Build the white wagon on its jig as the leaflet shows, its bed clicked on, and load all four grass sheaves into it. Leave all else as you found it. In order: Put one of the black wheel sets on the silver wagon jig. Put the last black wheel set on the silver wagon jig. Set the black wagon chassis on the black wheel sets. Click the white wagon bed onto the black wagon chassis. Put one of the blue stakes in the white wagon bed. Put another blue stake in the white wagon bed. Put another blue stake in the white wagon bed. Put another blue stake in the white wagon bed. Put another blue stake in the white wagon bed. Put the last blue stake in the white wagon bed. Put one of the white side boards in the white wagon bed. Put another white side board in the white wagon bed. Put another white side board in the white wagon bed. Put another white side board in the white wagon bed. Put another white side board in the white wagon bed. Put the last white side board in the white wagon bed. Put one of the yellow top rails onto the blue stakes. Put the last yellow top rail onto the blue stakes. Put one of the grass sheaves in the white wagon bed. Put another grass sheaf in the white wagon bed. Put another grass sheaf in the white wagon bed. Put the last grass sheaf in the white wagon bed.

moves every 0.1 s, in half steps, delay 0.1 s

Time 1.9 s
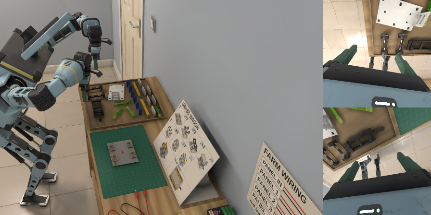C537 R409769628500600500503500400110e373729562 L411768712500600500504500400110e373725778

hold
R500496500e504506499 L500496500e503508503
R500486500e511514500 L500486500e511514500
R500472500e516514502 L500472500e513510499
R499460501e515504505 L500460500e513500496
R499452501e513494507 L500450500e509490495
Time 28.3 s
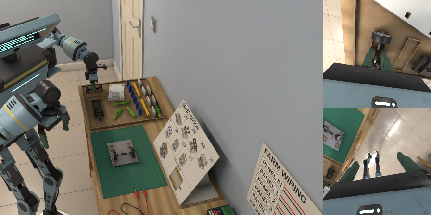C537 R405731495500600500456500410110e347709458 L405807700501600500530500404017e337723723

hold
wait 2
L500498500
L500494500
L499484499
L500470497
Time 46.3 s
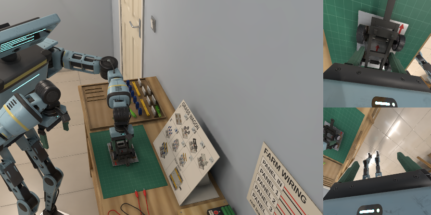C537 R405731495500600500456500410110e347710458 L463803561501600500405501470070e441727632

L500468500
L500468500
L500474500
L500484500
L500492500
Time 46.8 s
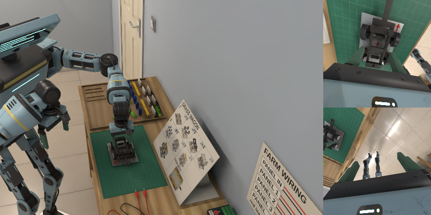C537 R405731495500600500456500410110e347709458 L463795561501600500405501470070e441723633

hold
hold
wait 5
L499496501
L498490510
L495478532500502500500e503480538
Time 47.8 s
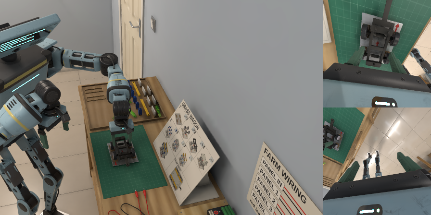C537 R405731495500600500456500410110e347710458 L463794561501600500404501470070e441723633

L491470558500504500500e502474564
L486472582499504501500e499478586
L483480599499506501539e493482600
L483488607501506501500
L483492607501504501500
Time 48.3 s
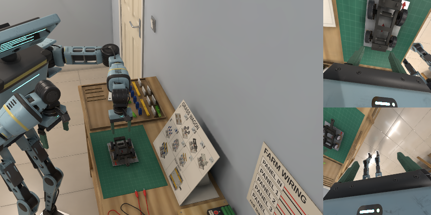C537 R405731495500600500456500410110e347710458 L460787579501600499403500474077e441717652

L483494607500506500500
L483496607500506500500
L483498607501506501500
L483500607501506501500e449498592
L483500607501504501500e441498592
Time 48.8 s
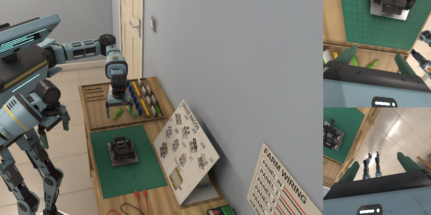C537 R405731495500600500456500410110e347710458 L455786608501600499402500479109e432717681

L483502607501504501500
L483504607501506501500
L483504607500506500500
L483506607500504500500
L482506606501504501500
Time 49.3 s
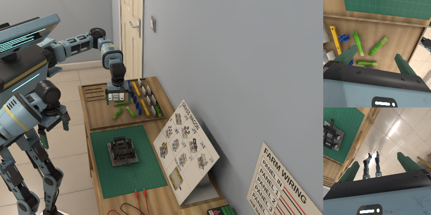C537 R405731495500600500456500410110e347709458 L451786635500600499401500484109e413719705

L483508607503506500500
L484508606501506499500
L483510607500504500500e417512540
L482512606501504501500e421518533
L483516604501506501500
